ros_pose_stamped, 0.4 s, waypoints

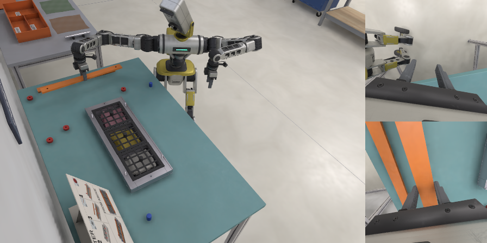R 231 -624 107, 0 0 -100, 86 50 0, 40. L 329 164 142, 0 0 -100, 100 1 0, 50. Base. Camera 1695 -255 1267, -67 14 -73, 10 99 9
right_pose: {position: {x: 0.2315, y: -0.6236, z: 0.1070}, orientation: {x: -0.499, y: -0.867, z: 0.000, w: 0.000}}
right_gripper: {position: 0.0397}
left_pose: {position: {x: 0.3289, y: 0.1635, z: 0.1422}, orientation: {x: 0.705, y: 0.709, z: 0.001, w: 0.001}}
left_gripper: {position: 0.0499}
base: {forward: 0.0000, left: 0.0000, turn_left: 0.000}

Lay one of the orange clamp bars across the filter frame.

right_pose: {position: {x: 0.2328, y: -0.6222, z: 0.1084}, orientation: {x: -0.498, y: -0.867, z: 0.001, w: 0.000}}
right_gripper: {position: 0.0197}
left_pose: {position: {x: 0.3291, y: 0.1643, z: 0.1419}, orientation: {x: 0.705, y: 0.709, z: -0.001, w: 0.000}}
base: {forward: 0.0000, left: 0.0001, turn_left: 0.104}
